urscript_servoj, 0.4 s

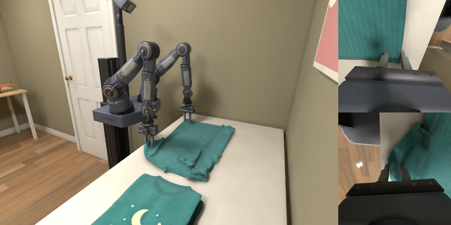R joints -18 55 -27 133 -30 -5 -68, 307 -197 14, 1 0 -100, 99 17 1, 30. L joints -8 51 -29 123 23 6 -123, 356 260 14, 1 0 -100, -100 0 -1, 32. Torso joints 585. Base. Camera 905 -1018 580, -46 82 -34, 87 49 -1
servoj([-0.3208, 0.9550, -0.4776, 2.3138, -0.5190, -0.0798, -1.1934]) # right
rq_move(186) # right
servoj([-0.1322, 0.8904, -0.4988, 2.1390, 0.4004, 0.1016, -2.1510]) # left
rq_move(181) # left
set_torso([0.585])
set_base([0.000, 0.000, 0.0000])

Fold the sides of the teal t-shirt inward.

servoj([-0.3182, 0.9613, -0.4712, 2.3020, -0.5175, -0.0638, -1.1902]) # right
rq_move(210) # right
servoj([-0.1288, 0.8984, -0.4994, 2.1262, 0.3992, 0.1164, -2.1500]) # left
rq_move(204) # left
